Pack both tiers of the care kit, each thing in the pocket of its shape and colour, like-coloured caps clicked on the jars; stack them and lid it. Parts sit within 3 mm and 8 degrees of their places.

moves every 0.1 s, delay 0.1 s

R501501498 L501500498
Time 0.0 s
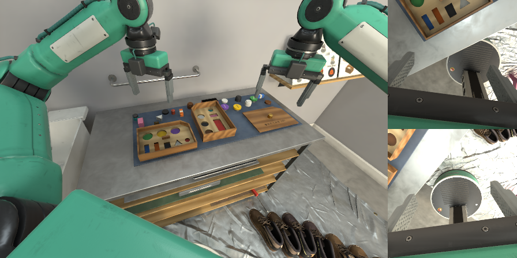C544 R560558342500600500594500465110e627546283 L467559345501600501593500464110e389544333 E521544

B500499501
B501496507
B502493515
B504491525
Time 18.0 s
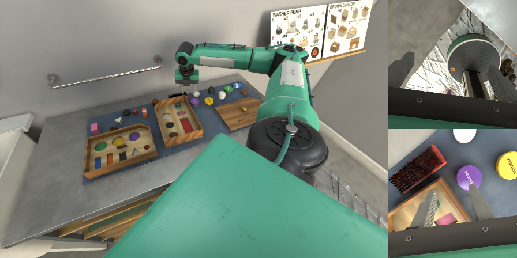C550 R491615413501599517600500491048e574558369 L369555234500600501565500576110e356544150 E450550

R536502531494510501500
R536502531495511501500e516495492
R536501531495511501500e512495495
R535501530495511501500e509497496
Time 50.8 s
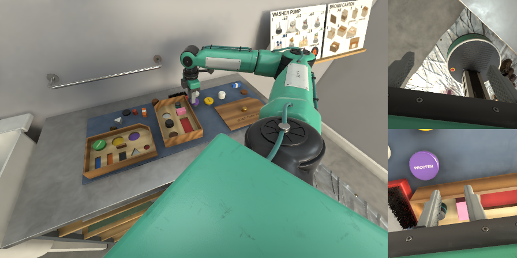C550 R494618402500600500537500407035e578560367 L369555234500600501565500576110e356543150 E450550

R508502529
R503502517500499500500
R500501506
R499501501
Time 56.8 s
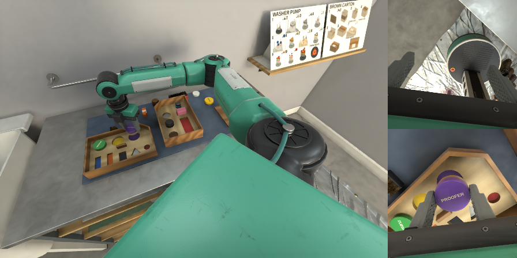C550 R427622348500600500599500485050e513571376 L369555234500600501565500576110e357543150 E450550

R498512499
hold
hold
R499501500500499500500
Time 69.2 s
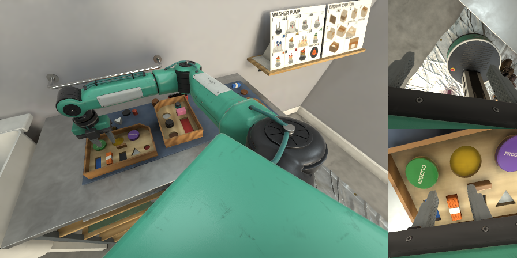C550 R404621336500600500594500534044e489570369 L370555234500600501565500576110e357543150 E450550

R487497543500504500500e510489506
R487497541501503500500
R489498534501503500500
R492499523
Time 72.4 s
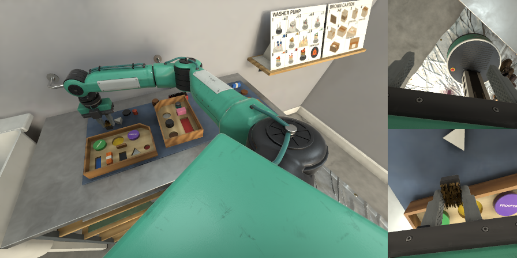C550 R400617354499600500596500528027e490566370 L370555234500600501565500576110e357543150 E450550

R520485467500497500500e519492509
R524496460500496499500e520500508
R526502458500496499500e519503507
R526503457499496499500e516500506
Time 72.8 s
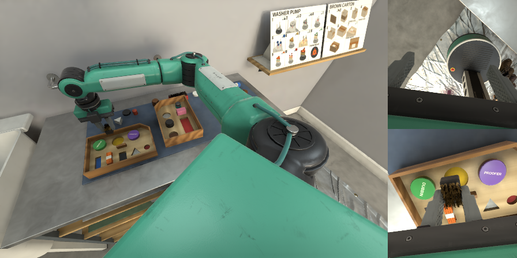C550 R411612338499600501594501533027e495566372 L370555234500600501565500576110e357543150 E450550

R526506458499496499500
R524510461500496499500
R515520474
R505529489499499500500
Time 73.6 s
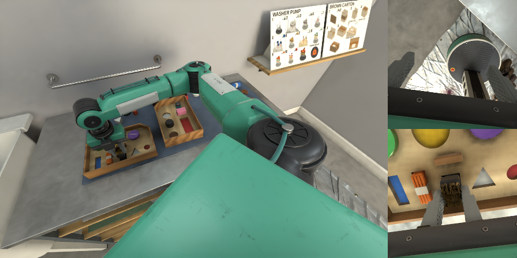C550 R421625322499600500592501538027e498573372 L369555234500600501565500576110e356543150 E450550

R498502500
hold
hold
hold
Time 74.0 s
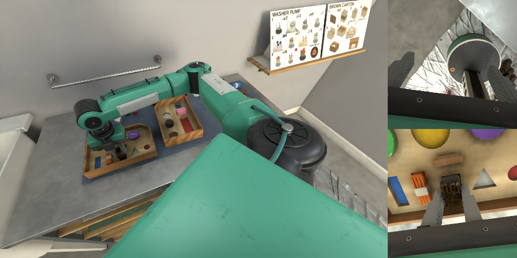C550 R421625322499600500592501538027e498573372 L369555234500600501565500576110e357543150 E450550

R499501499502500500500
R499501499503500501500
R499501498504500501500
R500501498505500502500
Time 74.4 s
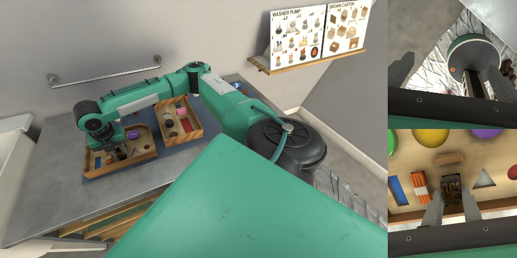C550 R421625321498600504593500538027e497573372 L369555234500600501565500576110e356543150 E450550

R500501498504500502500
R499501499503500501500
hold
R499502499501500500500
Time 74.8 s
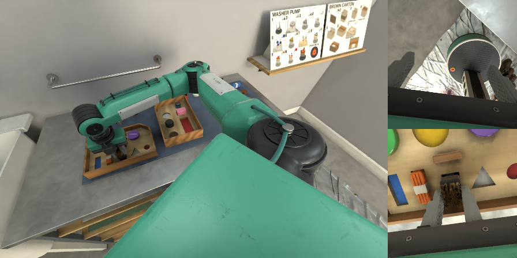C550 R422625321496600509592500538027e496572371 L369555234500600501565500576110e357543150 E450550

R499501500
hold
hold
hold
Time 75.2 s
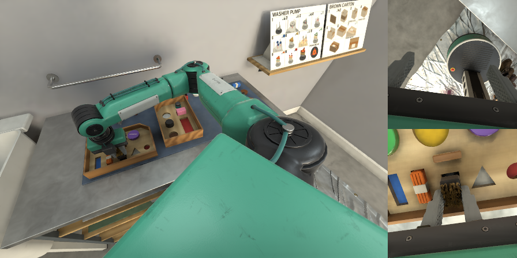C550 R422625321496599509592500538027e496572371 L369555234500600501565500576110e357543150 E450550

R498503500
R498505500
R499506500
R499506500
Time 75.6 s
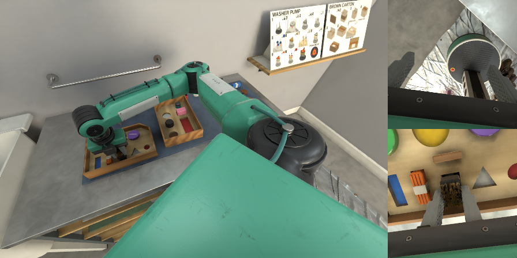C550 R422626321496599509592500538027e496573371 L369555234500600501565500576110e357543150 E450550

R499507500
R498509500
R498509500e507498503
R499509500
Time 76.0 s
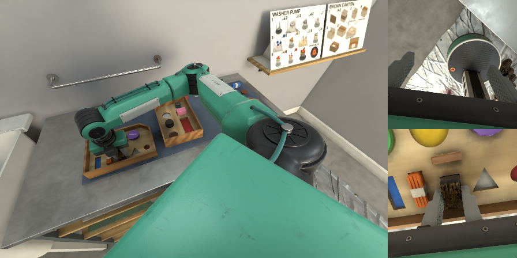C550 R422629321496599509592500538027e496574371 L369555234500600501565500576110e357543150 E450550

R499506500
hold
hold
R499503500500500500514
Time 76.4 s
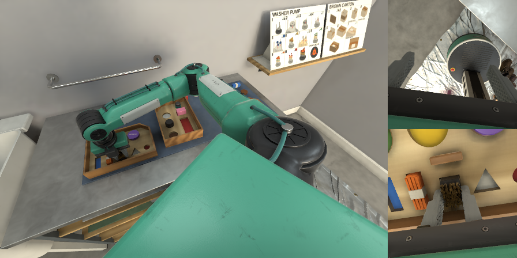C550 R422630321496599509592500538027e496574371 L369555234500600501565500576110e356543150 E450550

R499503500500500500513
hold
R498501500
R498496499
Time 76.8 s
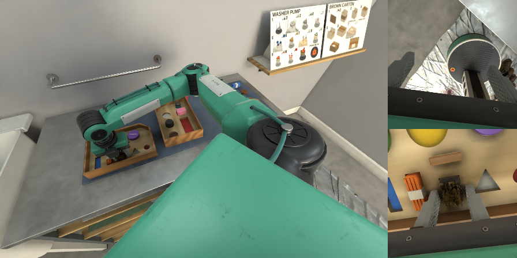C550 R422630321496599509592500538040e496574371 L369555234500600501565500576110e356543150 E450550

R499488499
R499479506500499499500
R498472520499497499500
R495476534498496499500
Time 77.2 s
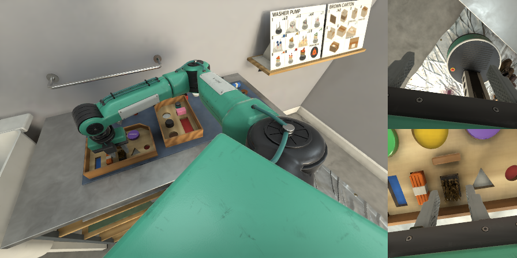C550 R422621325496600509592500540040e498570373 L369555234500600501565500576110e357543150 E450550

R495490546498495499500
R494499552498494499500
R494502554498495499500e524492507
R494502554499495499500e521491506
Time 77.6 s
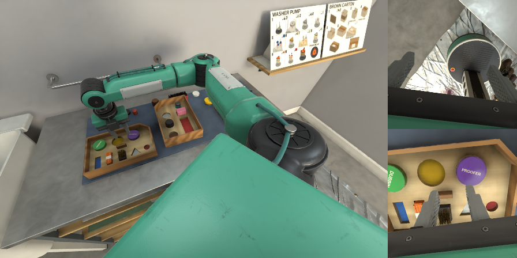C550 R420618346497600505588500547040e506567375 L369555234500600501565500576110e356543150 E450550

R494502554499494499500
R494502554499494499500
R494502553499495499500
R494502553499495499500
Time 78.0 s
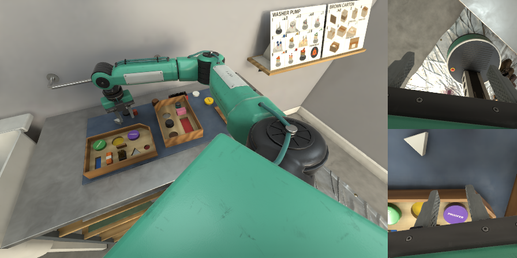C550 R418618370499600502584500555040e509566376 L369555234500600501565500576110e357543150 E450550

R494501553499494499500
R494501544499495499500
R495501531499497499500
R497501518
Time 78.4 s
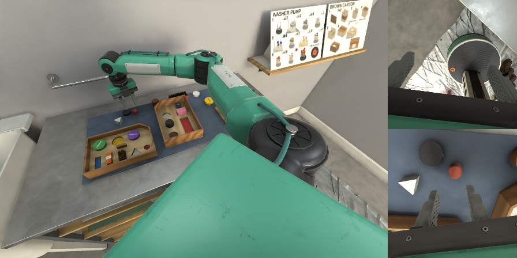C550 R416618388500600499580501560040e506565375 L369555234500600501565500576110e357543150 E450550

R498501507
hold
R498502500501500500500
hold
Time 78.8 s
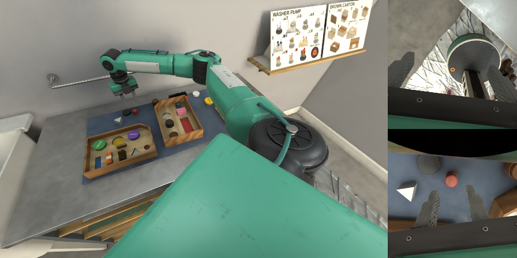C550 R416618390500600500580500561040e505565375 L369555233500600501565500576110e357543150 E450550

hold
hold
hold
hold
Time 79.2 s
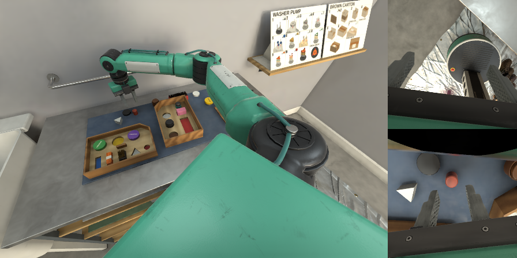C550 R416618390500600500580500561040e505565375 L369555233500600501565500576110e357543150 E450550

R499501500
hold
hold
R499502500
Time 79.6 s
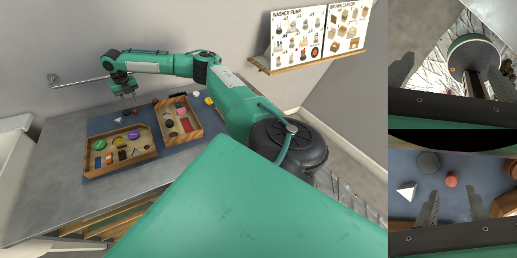C550 R416618390500600500580500561040e505565375 L369555233500600501565500576110e357543150 E450550

hold
R499502500500500500503
R498505500e509497502
R498510500500500500496e508499502
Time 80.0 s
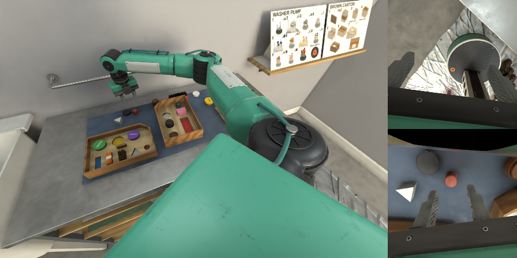C550 R416619390500600500580500561043e506566375 L369555234500600501565500576110e357544150 E450550

R497518500e506502502
R498525500e507509501
R498525501e507508501
R499524501e507507501
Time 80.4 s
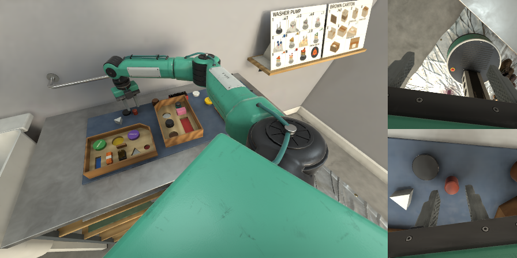C550 R416628390500600500580500561039e505568375 L369555234500600501565500576110e357543150 E450550

R499519500
R498512500
R498507500
hold
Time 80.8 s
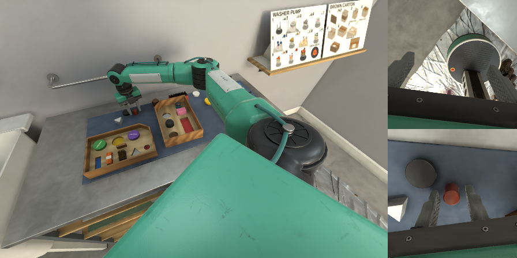C550 R415633390500600500580500561039e505571374 L369555233500600501565500576110e357543150 E450550

hold
R499501500
R499501500500499499472
hold
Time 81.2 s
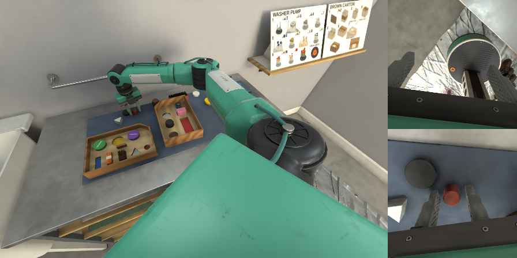C550 R416633390500600500579500561026e505571374 L369555233500600501565500576110e356543150 E450550

R498501500500500500500
hold
R499501500
R499495500
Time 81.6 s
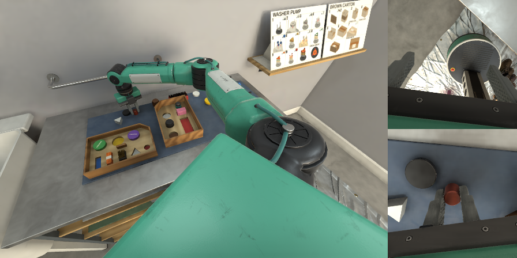C550 R416633390500600500579500561022e505571374 L369555233500600501565500576110e357543150 E450550

R499486499
R501474494500498500500
R505466486500495499500
R511468475500490499500
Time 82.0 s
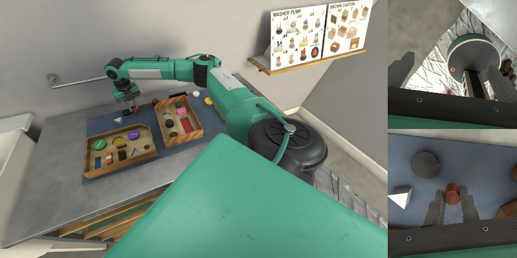C550 R417622387500600500577500564022e507567375 L369555233500600501565500576110e357543150 E450550

R516477466499486500500
R518488461499484500500e528492506
R519497458499484499500e528492505
R520501456499483499500e527496504
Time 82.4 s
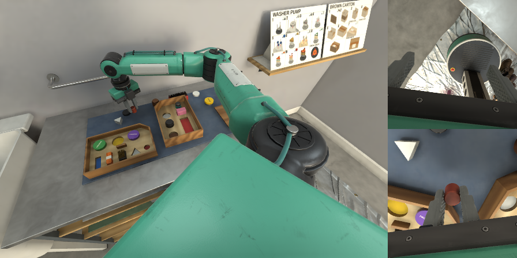C550 R425615371500600501561500579022e516563378 L369555234500600501565500576110e356543150 E450550

R521502456499483499500
R520502456499483499500
R520503456499483499500
R520504456499482499500
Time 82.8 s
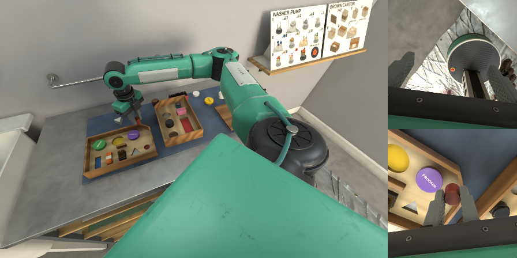C550 R435615352500600500538500592022e522564378 L369555234500600501565500576110e356543150 E450550

R520507457500483499500
R518515461500485500500
R515523467499487500500e512506500
R509524480499492499500
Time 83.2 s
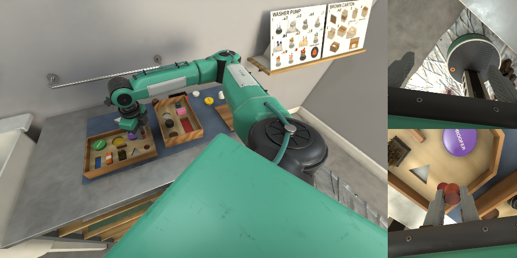C550 R444621335500600501516499599022e524567378 L369555234500600501565500576110e356543150 E450550

R502518492
R499511498
hold
R499501500500499500500
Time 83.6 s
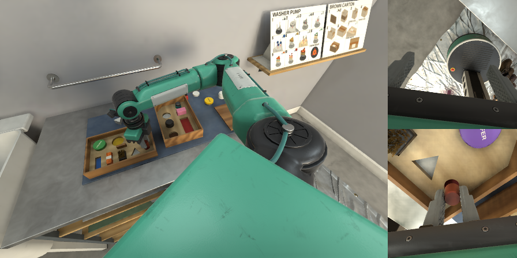C550 R445625333500600500514500599022e523569378 L369555234500600501565500576110e356543150 E450550

hold
R498501500500500500500
hold
hold
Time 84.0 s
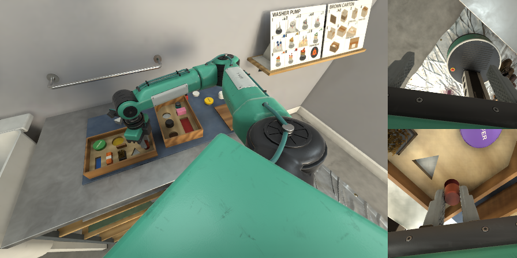C550 R445625333500600500513500599022e523569378 L369555234500600501565500576110e356543150 E450550

hold
R498503500
R498505500
R498506500
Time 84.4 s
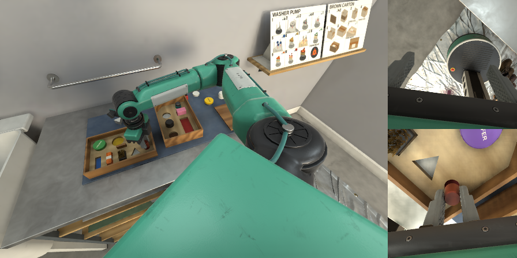C550 R444626333500600500513500599022e523569378 L369555234500600501565500576110e356543150 E450550

R498506500
R499507500
R499508500
R499509500
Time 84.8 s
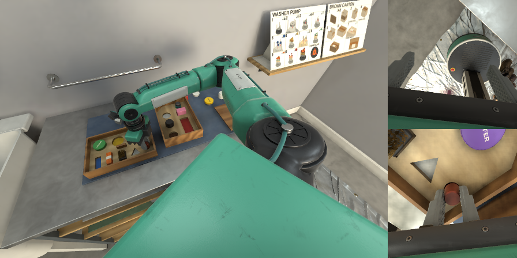C550 R444628333500600500513500599022e523570378 L369555234500600501565500576110e356543150 E450550

R499509500
R499506500
hold
hold
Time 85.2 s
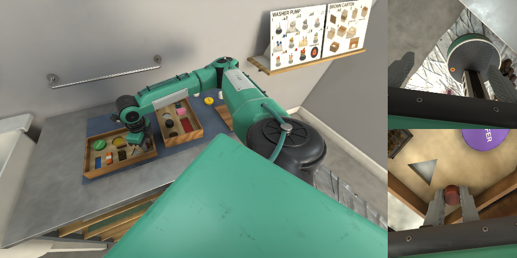C550 R444630333500600500513500599022e523571378 L369555234500600501565500576110e356543150 E450550

R498502500500500500514
R498502500500500500509
hold
hold
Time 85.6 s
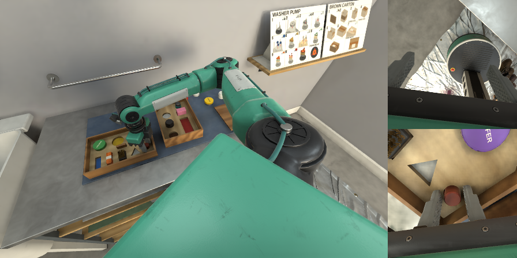C550 R444631333500600500513500599031e523571377 L369555234500600501565500576110e356543150 E450550

R499497500
R499490500
R501479503
R506467508
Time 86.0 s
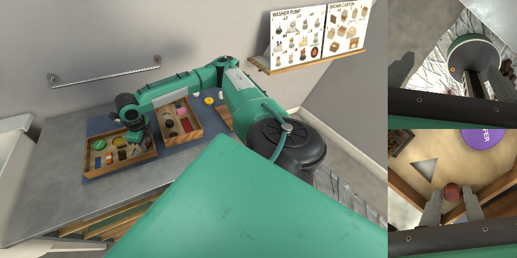C550 R445625334500600500513500599031e524569378 L369555234500600501565500576110e357543150 E450550

R515468517
R526482527e549484501
R533494534e559485498
R535499536
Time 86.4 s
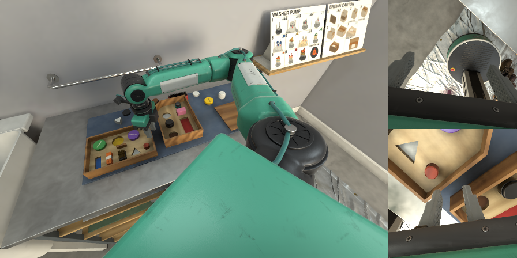C550 R455616345500600500513500599031e540563378 L369555234500600501565500576110e356543150 E450550

R535501537
R535501537
R535501537
R535502536
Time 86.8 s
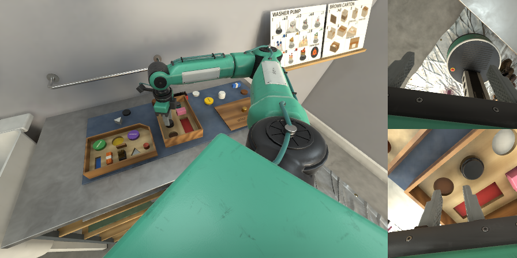C550 R471615361500600500513500599031e561561374 L369555234500600501565500576110e356543150 E450550

R535502536
R535501537
R535501537
R535501536
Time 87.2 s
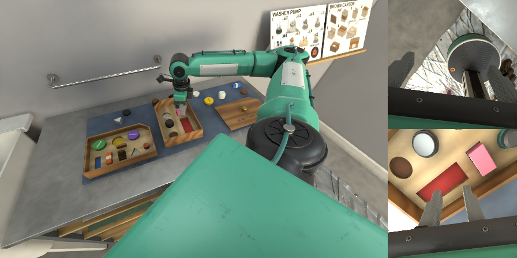C550 R487616377500600500513500599031e577559367 L369555234500600501565500576110e356543150 E450550

R535501536
R535501537
R536501537
R536501536
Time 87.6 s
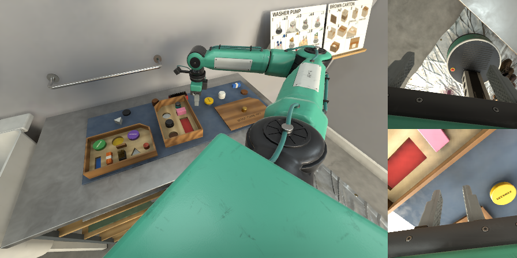C550 R503616393500600500513500599031e588556361 L369555234500600501565500576110e356543150 E450550

R535501536
R535500537
R535500537
R535501537
